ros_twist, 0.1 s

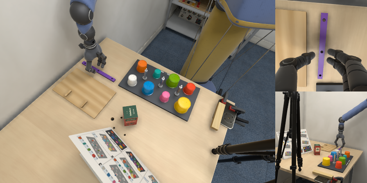R 262 -895 49, 0 2 -100, -87 49 1, 37, tips 0 -30 177, 15 29 178, -15 29 178. Base. Camera 831 -669 783, -49 4 -87, -4 100 7

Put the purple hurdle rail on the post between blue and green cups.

twist: {linear: {x: 0.000, y: 0.000, z: 0.000}, angular: {x: 0.00, y: 0.00, z: 0.00}}
gripper: {position: 0.037}
thumb: {thumb_x: 0.000, thumb_y: 0.000, thumb_z: 0.000}
index: {index_x: 0.000, index_y: 0.000, index_z: 0.000}
middle: {middle_x: 0.000, middle_y: 0.000, middle_z: 0.000}
cmd_vel: {linear: {x: 0.000, y: 0.000}, angular: {z: 0.00}}
